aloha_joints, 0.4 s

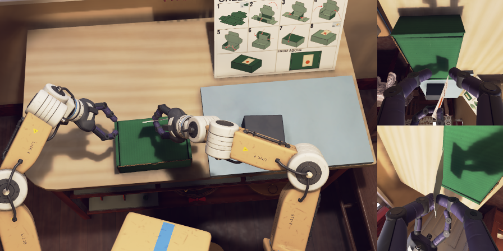R joints 138 21 -101 98 -52 14 -8, 497 -26 198, 43 50 -75, -87 0 -50, 0, tips 0 -13 146, 0 0 145. L joints 129 14 -108 56 -70 54 -34, 515 100 164, 0 -54 -84, 100 1 -1, 25, tips 0 22 146, 0 -21 146. Torso joints 273. Base. Camera 7 -56 1389, 37 -5 -93, -11 -99 1
[2.257, 0.246, -1.886, 0.970, -1.229, 0.945, -0.599, 0.20, 0.000, 0.022, 0.146, 0.000, -0.021, 0.146, 2.405, 0.369, -1.759, 1.706, -0.900, 0.245, -0.138, 0.00, 0.000, -0.013, 0.146, 0.000, 0.000, 0.145, 0.273, 0.000, 0.000, 0.000]

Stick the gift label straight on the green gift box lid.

[2.252, 0.238, -1.884, 0.966, -1.225, 0.940, -0.595, 0.15, 0.000, 0.017, 0.146, 0.000, -0.015, 0.146, 2.385, 0.376, -1.763, 1.732, -0.892, 0.215, -0.134, 0.00, 0.000, -0.009, 0.144, 0.000, -0.004, 0.143, 0.273, 0.000, 0.000, 0.000]
